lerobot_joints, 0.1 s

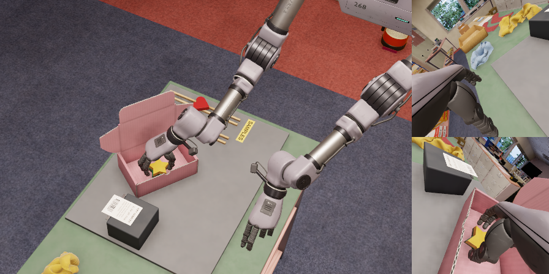R joints 18 12 52 -20 -46 58, 533 -465 45, 0 0 -100, 67 -74 0, 57, tips 15 10 124, 24 83 126, 5 82 125, -11 41 63, -27 38 57. L joints 53 -23 10 139 34 -138, 624 -90 107, 0 0 -100, -100 0 0, 96, tips 15 12 123, 26 -105 124, 5 -106 125, -11 -40 66, -27 -37 59. Torso joints 727. Base. Camera 1505 107 1595, -58 -25 -77, -45 89 6
{"right_j1.pos": 17.7, "right_j2.pos": 12.5, "right_j3.pos": 52.0, "right_j4.pos": -20.1, "right_j5.pos": -45.7, "right_j6.pos": 58.0, "right_grip.pos": 60, "right_thumb_x.pos": 14.8, "right_thumb_y.pos": 10.4, "right_thumb_z.pos": 124.5, "right_index_x.pos": 23.7, "right_index_y.pos": 82.8, "right_index_z.pos": 125.6, "right_middle_x.pos": 5.0, "right_middle_y.pos": 82.5, "right_middle_z.pos": 125.4, "right_ring_x.pos": -11.4, "right_ring_y.pos": 40.6, "right_ring_z.pos": 62.9, "right_little_x.pos": -27.1, "right_little_y.pos": 37.6, "right_little_z.pos": 57.2, "left_j1.pos": 52.7, "left_j2.pos": -22.6, "left_j3.pos": 10.2, "left_j4.pos": 138.8, "left_j5.pos": 34.2, "left_j6.pos": -137.7, "left_grip.pos": 100, "left_thumb_x.pos": 15.0, "left_thumb_y.pos": 12.3, "left_thumb_z.pos": 123.0, "left_index_x.pos": 25.9, "left_index_y.pos": -105.4, "left_index_z.pos": 124.4, "left_middle_x.pos": 5.0, "left_middle_y.pos": -106.2, "left_middle_z.pos": 125.3, "left_ring_x.pos": -11.3, "left_ring_y.pos": -40.2, "left_ring_z.pos": 66.1, "left_little_x.pos": -27.0, "left_little_y.pos": -37.3, "left_little_z.pos": 59.3, "t1.pos": 726.7, "forward.pos": 0.0, "left.pos": 0.0, "turn_left.pos": 0.0}

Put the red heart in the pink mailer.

{"right_j1.pos": 17.8, "right_j2.pos": 12.5, "right_j3.pos": 52.0, "right_j4.pos": -20.1, "right_j5.pos": -45.7, "right_j6.pos": 58.0, "right_grip.pos": 59, "right_thumb_x.pos": 14.8, "right_thumb_y.pos": 11.1, "right_thumb_z.pos": 124.5, "right_index_x.pos": 23.8, "right_index_y.pos": 82.2, "right_index_z.pos": 125.7, "right_middle_x.pos": 5.0, "right_middle_y.pos": 82.7, "right_middle_z.pos": 125.4, "right_ring_x.pos": -11.6, "right_ring_y.pos": 40.4, "right_ring_z.pos": 64.9, "right_little_x.pos": -27.0, "right_little_y.pos": 37.3, "right_little_z.pos": 59.5, "left_j1.pos": 52.7, "left_j2.pos": -22.6, "left_j3.pos": 10.2, "left_j4.pos": 138.8, "left_j5.pos": 34.2, "left_j6.pos": -137.7, "left_grip.pos": 100, "left_thumb_x.pos": 15.0, "left_thumb_y.pos": 11.9, "left_thumb_z.pos": 123.1, "left_index_x.pos": 25.9, "left_index_y.pos": -105.4, "left_index_z.pos": 124.4, "left_middle_x.pos": 5.0, "left_middle_y.pos": -106.2, "left_middle_z.pos": 125.3, "left_ring_x.pos": -11.1, "left_ring_y.pos": -39.5, "left_ring_z.pos": 66.1, "left_little_x.pos": -26.9, "left_little_y.pos": -37.3, "left_little_z.pos": 59.3, "t1.pos": 726.7, "forward.pos": 0.0, "left.pos": -0.1, "turn_left.pos": 0.0}
